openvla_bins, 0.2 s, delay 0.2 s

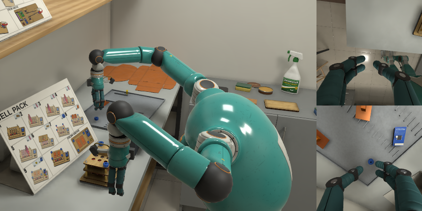R -289 -2 1852, -6 91 41, 43 39 -81, 27, tips 0 -23 146, 12 22 147, -12 22 146. L -114 235 1133, -6 91 42, 14 -40 90, 17, tips 0 18 145, 12 -17 146, -12 -17 147. Base. Camera 858, 6 -91 -41

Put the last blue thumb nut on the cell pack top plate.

128 129 128 128 128 128 56 128 128 128 128 128 128 128 128 128 128 128 128 128 128 128 36 128 128 128 128 128 128 128 128 128 128 128 128
